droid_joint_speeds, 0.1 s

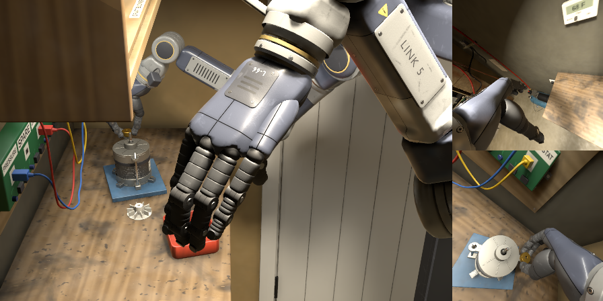R joints 75 46 -31 77 33 -82 -13, 432 -612 976, -1 1 -100, 89 -45 -1, 16, tips 14 30 124, 25 60 126, 7 61 125, -9 40 63, -21 39 57. L joints 23 104 -28 51 33 -109 27, 626 278 1353, 4 -8 -100, -93 -36 -1, 96, tips 15 12 123, 21 -106 124, 4 -106 125, -13 -107 122, -28 -104 102. Torso joints 632. Base. Camera 851 721 1678, -40 -78 -48, -89 46 0

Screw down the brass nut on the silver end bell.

[-0.40, -0.06, -0.13, 0.19, -1.44, -0.38, 2.30, 0.99, 0.000, 0.000, 0.000, 0.000, 0.000, 0.000, 0.000, 0.000, 0.000, 0.000, 0.000, 0.000, -0.002, 0.001, -0.010, 0.00, 0.00, 0.00, 0.01, 0.00, 0.00, 0.00, 0.00, 0.000, 0.000, 0.000, 0.000, 0.000, 0.000, 0.000, 0.000, 0.000, 0.000, 0.000, 0.000, 0.000, 0.000, 0.000, 0.001, 0.000, 0.000, 0.00]
